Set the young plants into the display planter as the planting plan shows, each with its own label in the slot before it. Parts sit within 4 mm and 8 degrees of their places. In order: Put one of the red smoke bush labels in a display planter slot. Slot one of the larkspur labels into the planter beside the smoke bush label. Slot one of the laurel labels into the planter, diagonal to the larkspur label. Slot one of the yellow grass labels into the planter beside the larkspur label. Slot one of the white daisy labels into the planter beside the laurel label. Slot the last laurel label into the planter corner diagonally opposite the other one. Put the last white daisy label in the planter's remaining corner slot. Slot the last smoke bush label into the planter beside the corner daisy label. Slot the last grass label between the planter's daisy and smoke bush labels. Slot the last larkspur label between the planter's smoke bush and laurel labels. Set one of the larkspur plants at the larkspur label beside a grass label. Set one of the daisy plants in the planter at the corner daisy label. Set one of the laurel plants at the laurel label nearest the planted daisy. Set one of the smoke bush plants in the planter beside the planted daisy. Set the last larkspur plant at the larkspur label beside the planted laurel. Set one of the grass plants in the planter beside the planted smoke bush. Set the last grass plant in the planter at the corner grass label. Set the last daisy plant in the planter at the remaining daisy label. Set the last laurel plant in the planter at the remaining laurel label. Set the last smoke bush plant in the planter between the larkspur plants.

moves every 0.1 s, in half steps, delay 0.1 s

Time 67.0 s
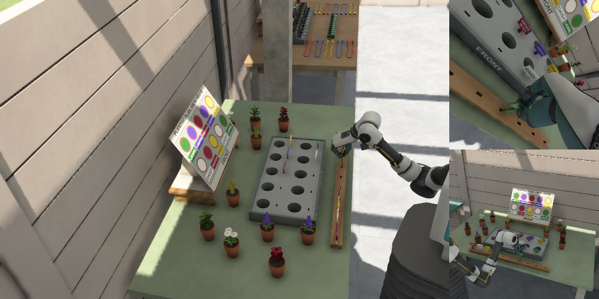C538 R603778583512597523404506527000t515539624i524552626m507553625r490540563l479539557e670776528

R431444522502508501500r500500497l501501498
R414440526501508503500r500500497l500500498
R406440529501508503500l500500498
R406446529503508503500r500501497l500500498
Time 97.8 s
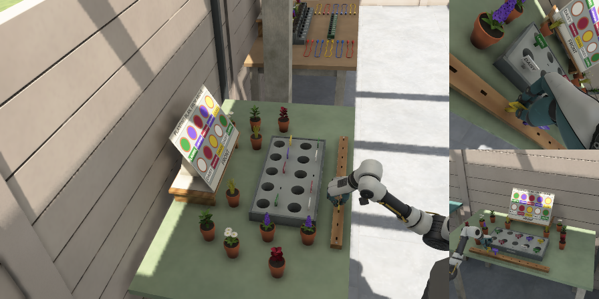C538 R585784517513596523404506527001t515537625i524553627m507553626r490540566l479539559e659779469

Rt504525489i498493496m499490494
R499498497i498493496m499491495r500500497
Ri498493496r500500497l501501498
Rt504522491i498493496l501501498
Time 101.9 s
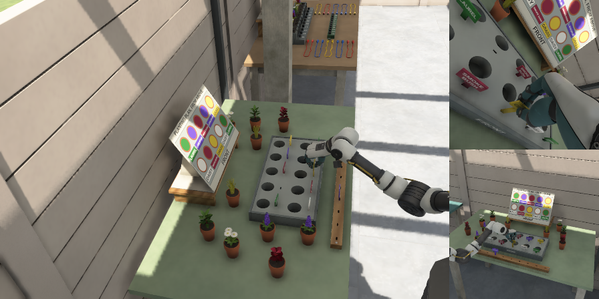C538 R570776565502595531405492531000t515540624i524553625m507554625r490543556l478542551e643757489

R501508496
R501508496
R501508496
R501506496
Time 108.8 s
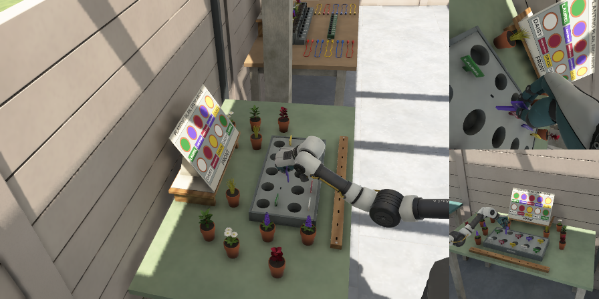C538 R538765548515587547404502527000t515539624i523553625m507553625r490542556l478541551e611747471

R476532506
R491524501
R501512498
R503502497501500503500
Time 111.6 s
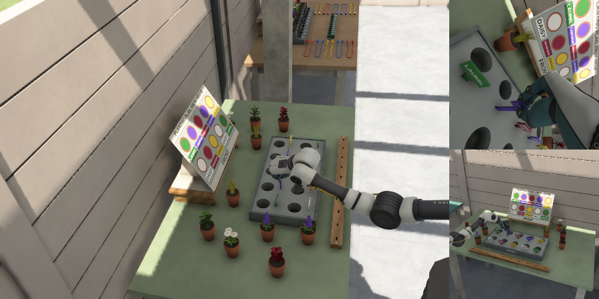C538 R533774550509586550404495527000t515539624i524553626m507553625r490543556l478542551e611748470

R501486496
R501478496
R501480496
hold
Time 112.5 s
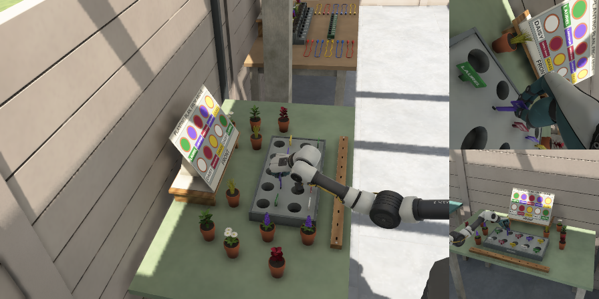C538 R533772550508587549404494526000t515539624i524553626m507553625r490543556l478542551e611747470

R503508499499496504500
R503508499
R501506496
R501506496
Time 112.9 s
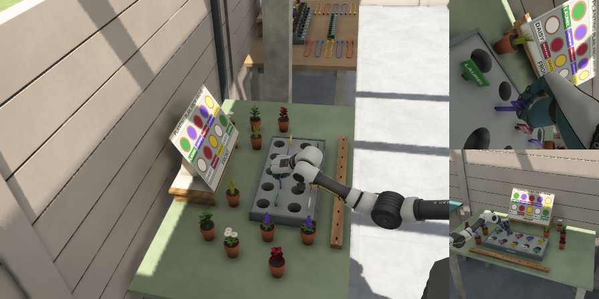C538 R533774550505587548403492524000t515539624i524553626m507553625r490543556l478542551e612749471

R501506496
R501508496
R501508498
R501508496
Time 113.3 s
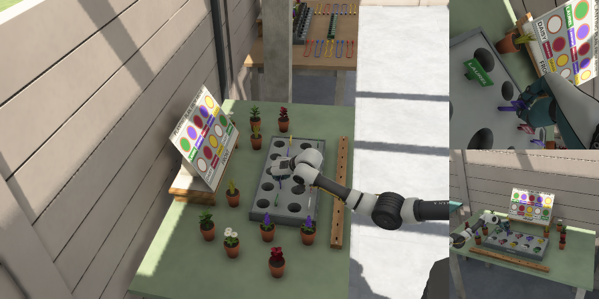C538 R533776550505587549403492524000t515539624i524553626m507553625r490543556l478542551e613750470

R501506496
R501508496
R501508498
R501508498
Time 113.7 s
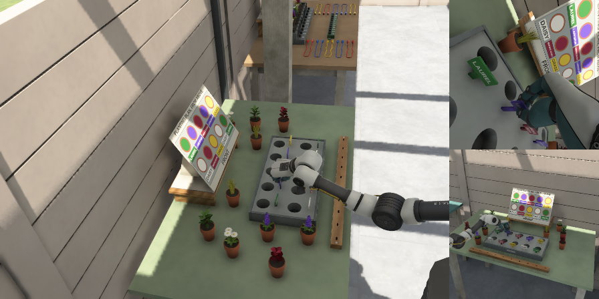C538 R533779550505587548403492524000t515539624i524553626m507553625r490543556l478542551e613750470

R501506496
R501506496
R501506496
R501506496
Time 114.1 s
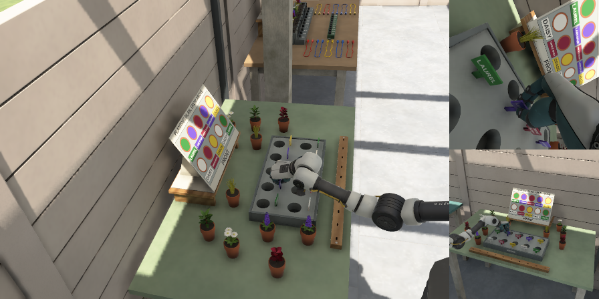C538 R533781550505587548403492524000t515539624i524553626m507553625r490543556l478542551e613751470

R501508496
R501504498
hold
hold
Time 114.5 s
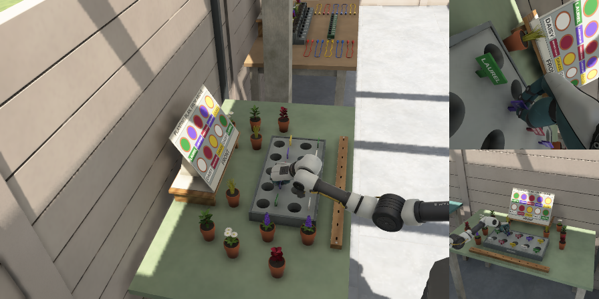C538 R533783550505587548403492524000t515539624i524553626m507553625r490543556l478542551e613751470

hold
Rt503515495i498492497m499493497
Rt501505498i499497499m500498499
Rt500499500i500501500m500501500
Rt500497500i500503500m500503500
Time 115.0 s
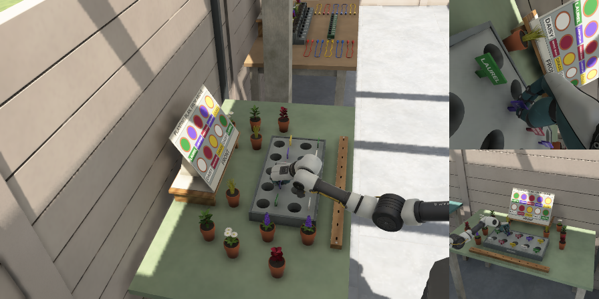C538 R533783550505587548403492524000t515538624i524553626m507554626r490543556l478542551e613751470

Rt500497500i500504500m500504500
hold
Rt500499500i500504500r500499502l500499501
Ri500502500m500501500r500499504l501498503
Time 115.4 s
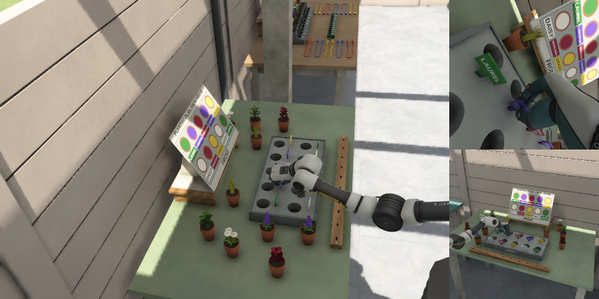C538 R533783550505587548403492524007t515535624i524557626m507558626r490543556l478542551e613751470

R501494496t500495500i500506499m500506499l501498506
R501476496t500483500i500516499m500517499r500499506l500500504
R502456494t500472500i500526500m499528500l500500503
R508446486492502503500t500475500i500524500m499524500r500500503l500500502
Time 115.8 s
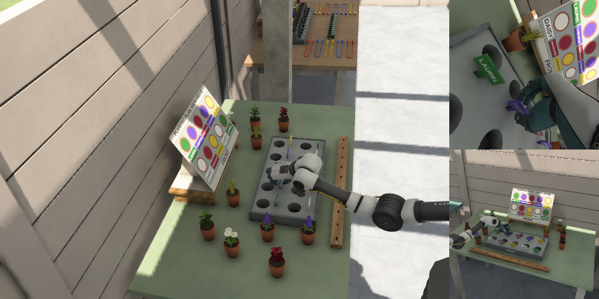C538 R533781550505587548403492524027t515526624i524568625m507568625r490541561l478540556e613751470

R516454472483506504500i500515500r500500502
R527460453476510507500m500505500r500500502l500500502
R535464434470510510500
R543468420466512510500r500500502l501500501
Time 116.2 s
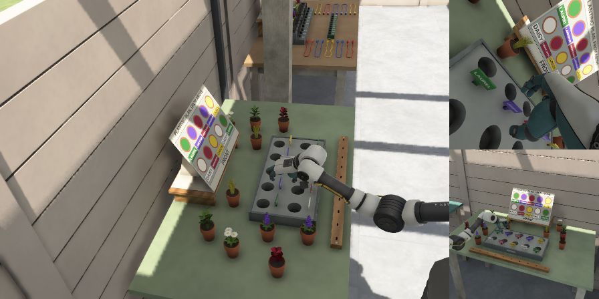C538 R537772543503593537405491529067t515506624i524588625m506588625r490541565l478540558e615752470

R545470415461512510500r500499501
R546472413461512510500l501499501
R547472413461512510500
R547472413460512510500
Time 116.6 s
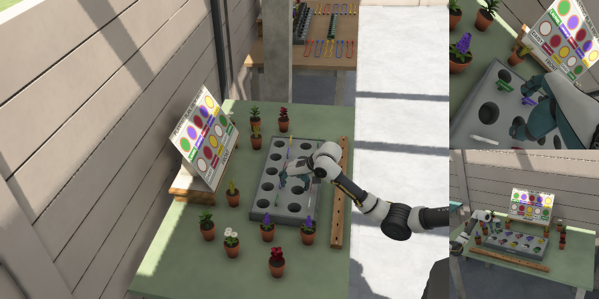C538 R546767525497599513408492539068t515505624i524588625m506588625r490540566l479539559e621761468

R545472415460512510500
R543474420461512510500
R538476427466512510500
R532480442474510507500
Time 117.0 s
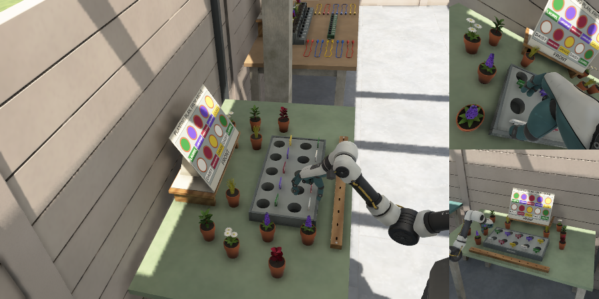C538 R555762508489599487412497548068t515505624i524588625m506588625r490540566l479539560e628767468

R524486456481506505500
R512492475488502502500
hold
R500496496498500499500
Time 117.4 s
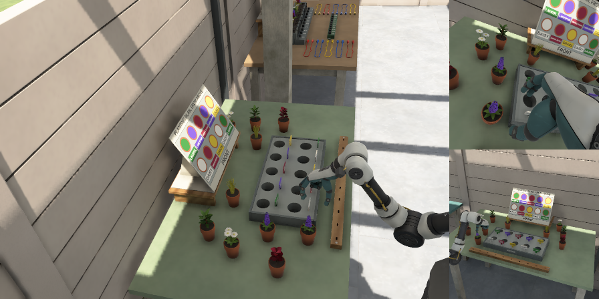C538 R558760501486596477414500552068t515505624i524588625m506588625r490540566l479539560e633770468

hold
hold
R496514490
R490536481
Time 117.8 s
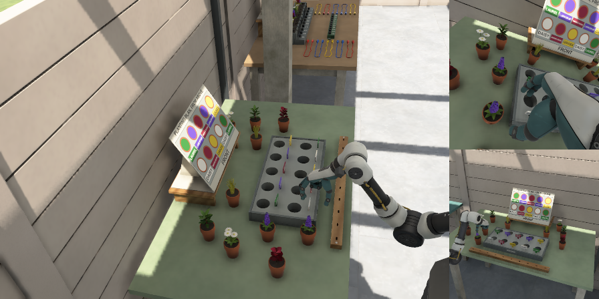C538 R558760500486596476414500552068t515505624i524588625m506588625r490540566l479539560e632770468

R484562470
R479572466
R480576464
R481570467
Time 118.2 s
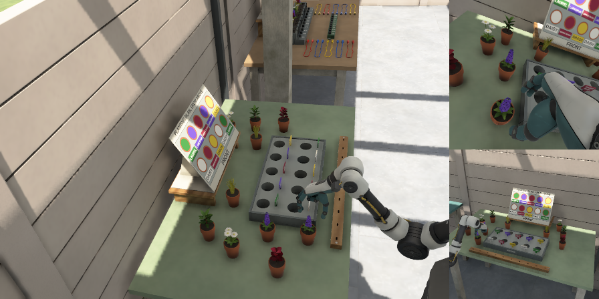C538 R555773495486596476414500552068t515505624i524588625m506588625r490540566l479539560e633775459

R485558473
R487546478
R491532484
R494520487t500507500i500494500m500494500
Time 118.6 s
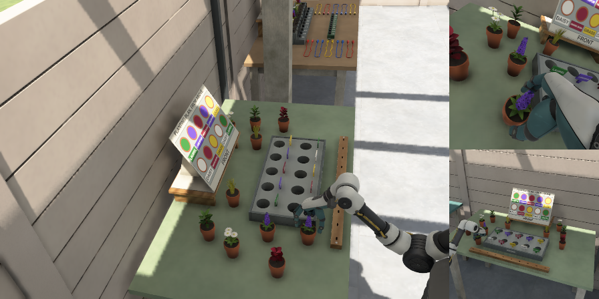C538 R552785490486596476414500552068t515505624i524588625m506588625r490540566l479539560e634779449

R497510492t500513500i500488500m500488500
R500502496i500488500m500488500
R501498496t500499500i500488500m500488500
Rt500503500i500500499m500500499
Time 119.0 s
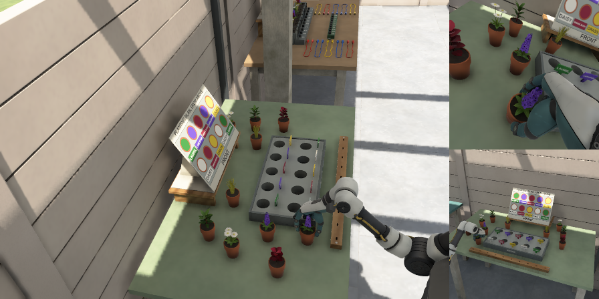C538 R551788489486596476414500552053t515512624i524579626m506580626r490540566l479539560e635780447

Rt501509500i499500500m500500499r500501498l500500498
Rt501515499i499501500m500500499r500500497
Rl501500497
Ri500494499m500494499r500500497
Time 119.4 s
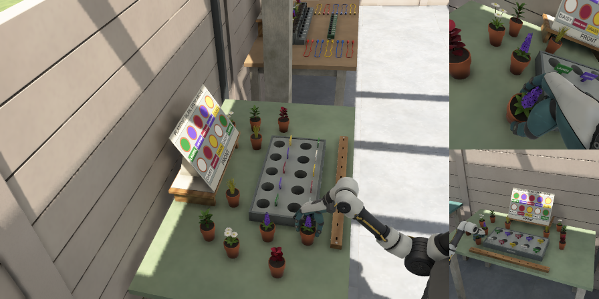C538 R551788489486596476414500552053t515513624i523581626m506581625r490540564l479539558e635780447

Ri500493499r500500497l501501497
R498498499r500500497
Rr500500497l500500498
R499498497t500511499r500500497l500500498
hold
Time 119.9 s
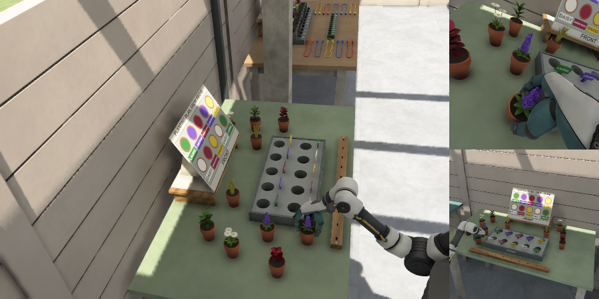C538 R551788489486596476414500552052t515512624i524579625m506580625r491540560l479540554e635780447

Ri499495500r500501498l500501498
hold
R501486498
R501466498499502502500r499501499l500501499
R504440506499506502500
R509420516500512500500
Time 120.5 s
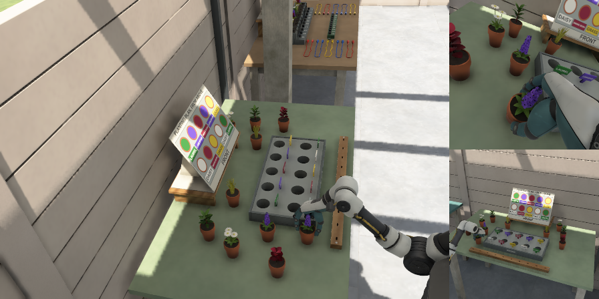C538 R551785489486596476415500552052t515513624i524580626m506580625r490541557l479541552e634779447

R518412537500516500500r500501499l500501499
R526414558500518500500
R534428576500518500500
R538442588500518500500
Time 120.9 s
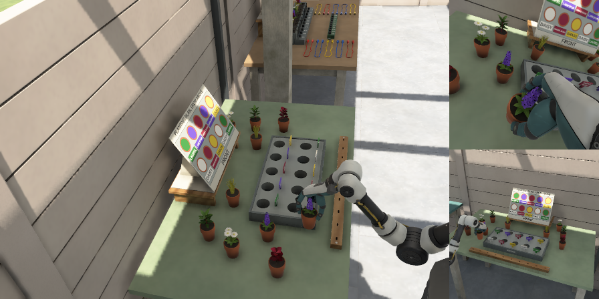C538 R554770496483596477420500561052t515513624i524580626m506580625r490542556l478542551e630774456

R540456594500518500500
R541464598502520501500
R542474599502520501500
R542478599502520501500
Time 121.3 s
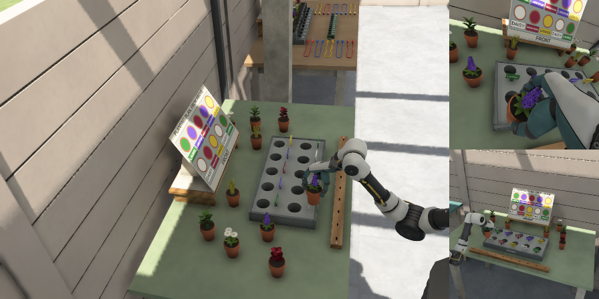C538 R561761516480596480429500571052t515513624i524580626m506580625r490542556l478542551e637768475

R544484601500520500500
R544488601500518500500
R541490596502518501500
R538492588502516501500
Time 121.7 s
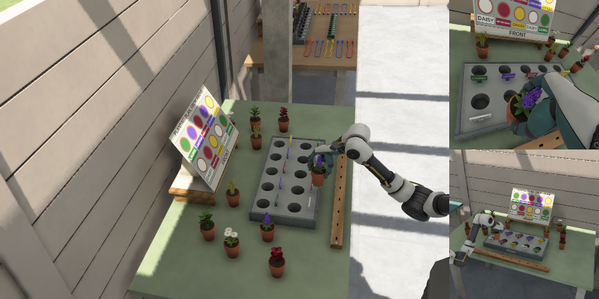C538 R570758538478596482439500579052t515513624i524580626m506580625r490542556l478542551e647760488

R531494573502514501500
R525494555500512500500
R515494532
R507494514503504499500
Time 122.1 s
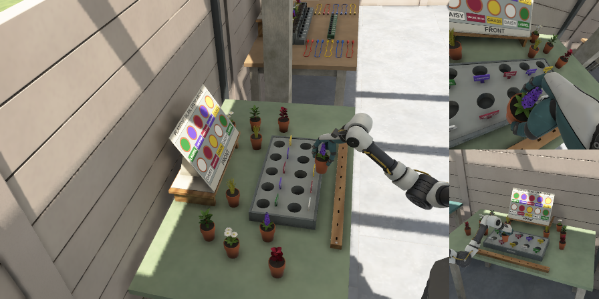C538 R576758554476596485447500585052t515513624i524580626m506580625r490542556l478542551e651755494

hold
hold
hold
hold
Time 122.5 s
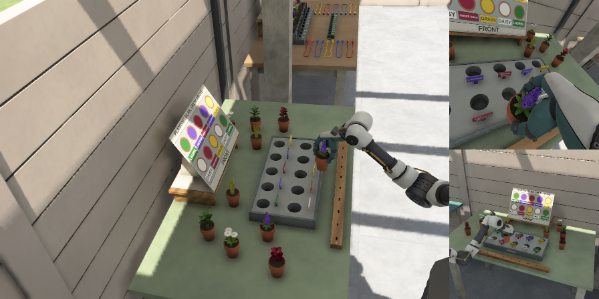C538 R577757556476596486449500586052t515513624i524580626m506580625r490542556l478542551e651754495

hold
B506495505
B516488513
B525480521
B534473527
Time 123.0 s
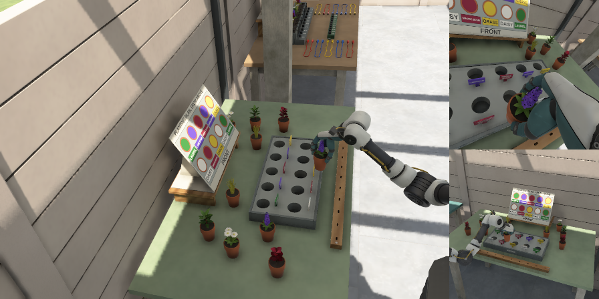C538 R573756557476596486447499585052t515513624i524580626m506580625r490542556l478542551e647754498

B539470532
B541469533
B539470532
B533474527
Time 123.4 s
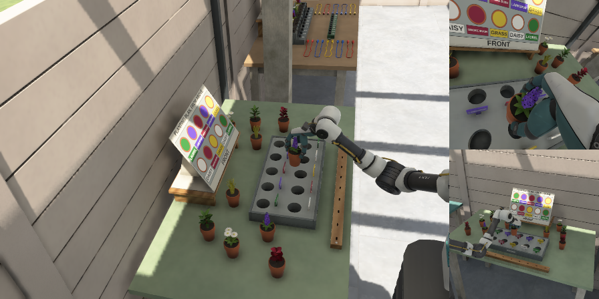C538 R547758568478596483440500580052t515513624i524580626m506580625r490542556l478542551e628754515

B525481521
B515489513
hold
hold
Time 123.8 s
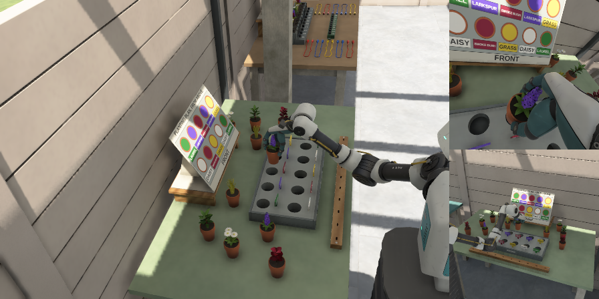C538 R528758574479596482435500576052t515513624i524580626m506580625r490542556l478542551e613754526

hold
hold
hold
hold
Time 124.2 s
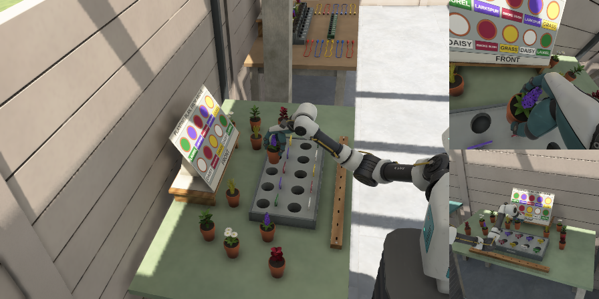C538 R530757572479596482435499576052t515513624i524580626m506580625r490542556l478542551e613754526

hold
hold
R506500513500504500500
R508508533500506500500
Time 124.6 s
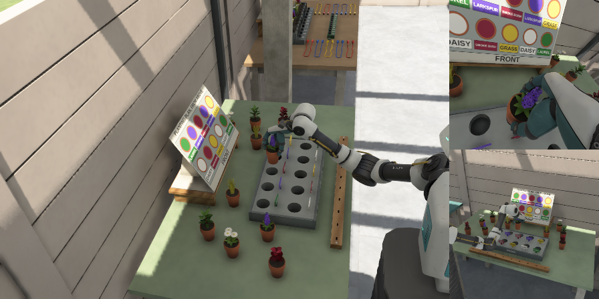C538 R529758573479596482435500576052t515513624i524580626m506580625r490542556l478542551e613754526

R512518556500510500500
R517524571500514500500
R519528581502516501500
R521530584502518501500
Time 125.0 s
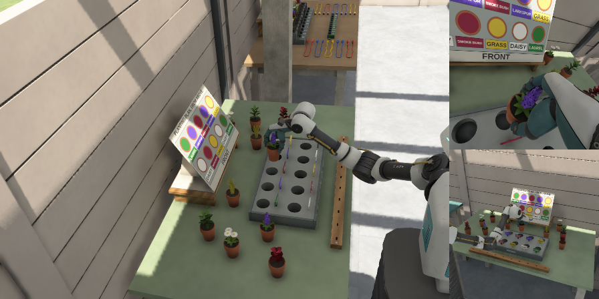C538 R531762584478596483440501580052t515513624i524580626m506580625r490542556l478542551e613751528

R518530574502516501500
R516530562502514501500
R510528539502510501500
R507522520502506501500
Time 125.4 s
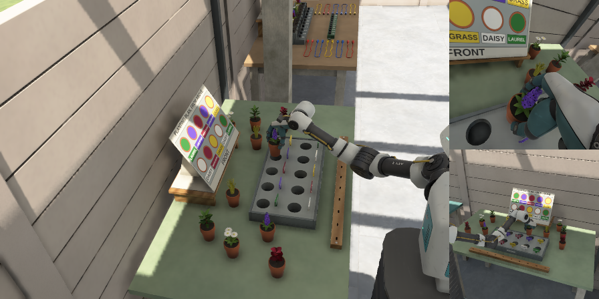C538 R534769600476596485449500586052t515513624i524580626m506580625r490542556l478542551e611747529

R504512506
hold
hold
R501494496500502500500
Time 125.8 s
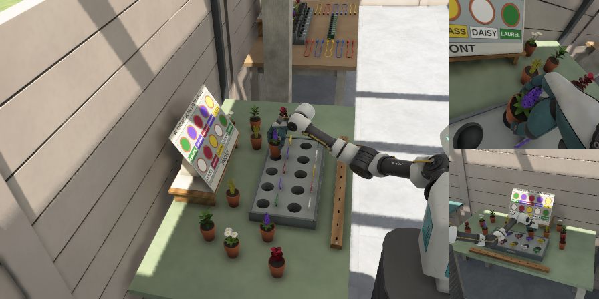C538 R535773603476596487451500587052t515513624i524580626m506580625r490542556l478542551e611747529

hold
hold
R501510496
R501524496
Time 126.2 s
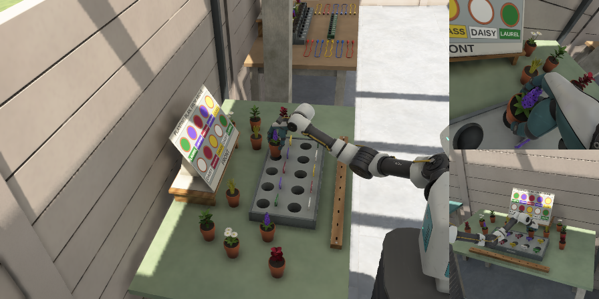C538 R534773603475596487452500588052t515513624i524580626m506580625r490542556l478542551e611747529

R501536496
R501536496
R501534496
R501528496
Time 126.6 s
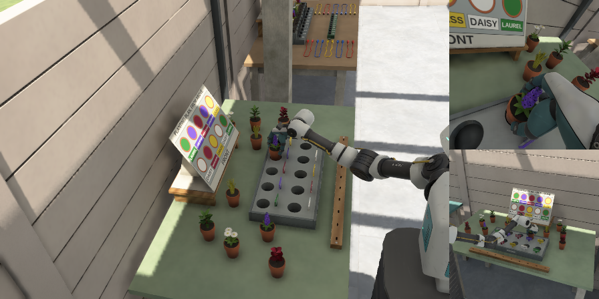C538 R534781603476596486452500588052t515513624i524580626m506580625r490542556l478542551e611749528

R501520496
R503512497t500508499i500496499m500496499r500501500
R503504497t500503500i500499500m500499500
Rt500499500i500501500m500501500r500499500
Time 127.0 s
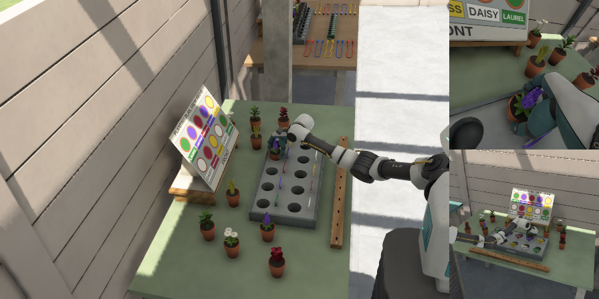C538 R534786603476596486452500588052t515512624i524580625m506580625r490543556l478542551e611751527

Rt500497500i500503500m500503500r500499500
Rt500496500i500504500m500504500
hold
Ri500503500r500499502l500499502
Rm500501500r500499503l500499503
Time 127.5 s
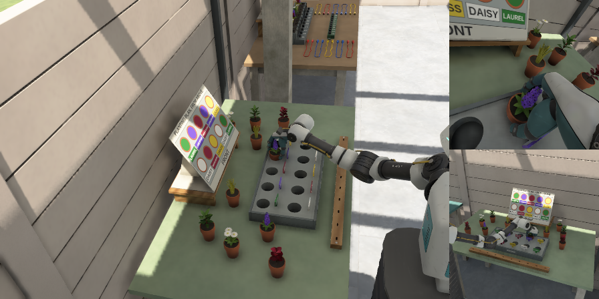C538 R534786603476596487452500588060t515509624i524584626m506584625r490542556l478542551e611751527

Rr500499507l501498506
Rt500501500r500499506l500499503
hold
Rr500500502l500500502
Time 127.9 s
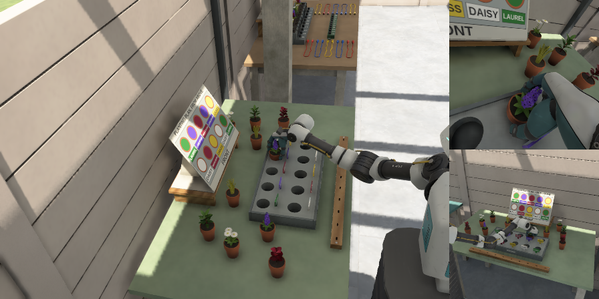C538 R534786603476596487452500588062t515508624i524585626m506585625r490540562l478540556e611751527

Rr500500502
hold
Rr500500502l500500502
hold
R501494496
Rl501499501
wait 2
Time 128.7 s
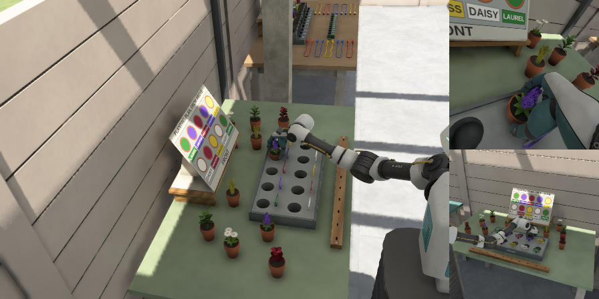C538 R534785603476596487452500588061t515509624i524585626m506585625r490540566l479539559e611751527

R511476500t500497500i500503500m500503500
R521454506
R532428513500494500500m500503500
R536412512500488500500
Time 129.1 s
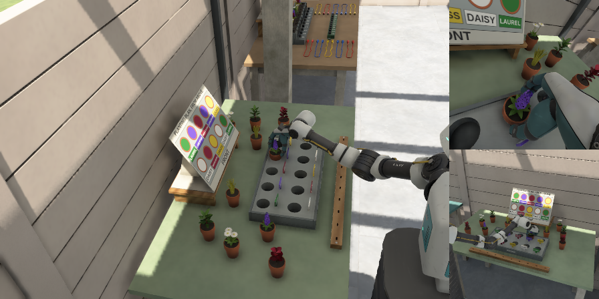C538 R537780604475596487452500588066t515506624i524588626m506587625r490540566l479539560e613750528

R533402504500482500500
R522408487500478500500
R501424464500478500500
R484442444500478500500
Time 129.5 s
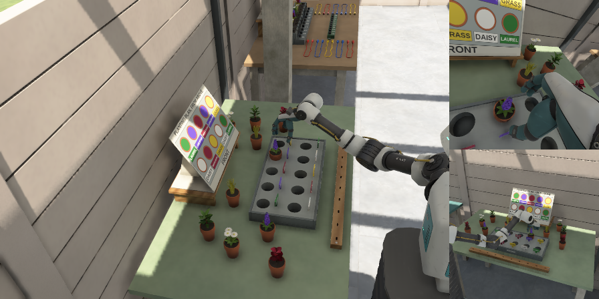C538 R542762604477596484441500581067t515506624i524588626m506588625r490540566l479539560e618744534

R463462421500474500500
R451480407500472500500
R441492399500470500500
R441498399500470500500
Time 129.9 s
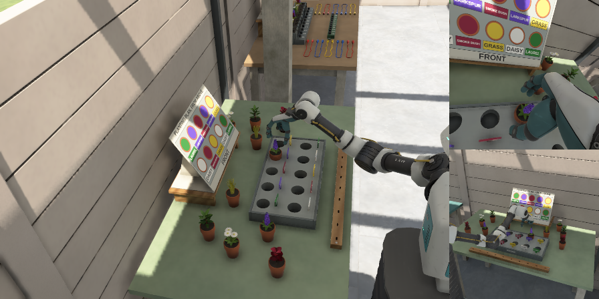C538 R534756588481596481427499569067t515506624i524588626m506588625r490540566l479539560e616745533

R439500398500468500500
R439500398498468499500
R439498398498470499500
R439500398500470500500
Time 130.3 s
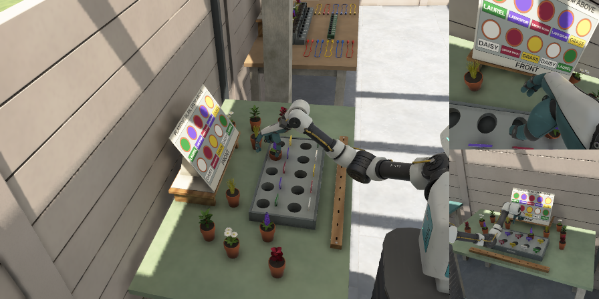C538 R522757567486596476414500551067t515506624i524588626m506588625r490540566l479539560e607749526

R439500398500470500500
R439500398500470500500
R441498399500470500500
R439500398500468500500
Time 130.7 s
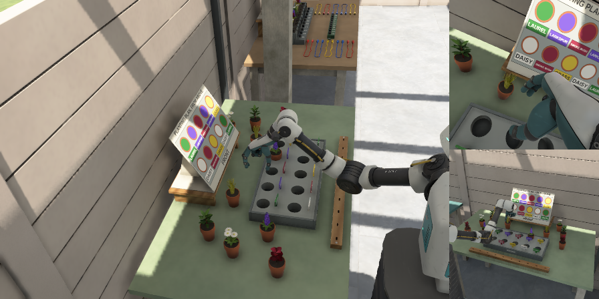C538 R509758547491596474405500532067t515506624i524588626m506588625r490540566l479539560e595751515

R439500398500468500500
R439500398500470500500
R439498398499470502500
R439500398499470502500
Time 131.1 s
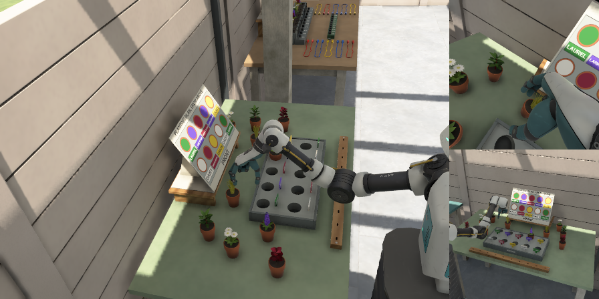C538 R497758526498596473401500510067t515506624i524588626m506588625r490540566l479539560e584749503

R440500396500470500500
R441500399500470500500
R445498405502472501500
R452498416501476503500
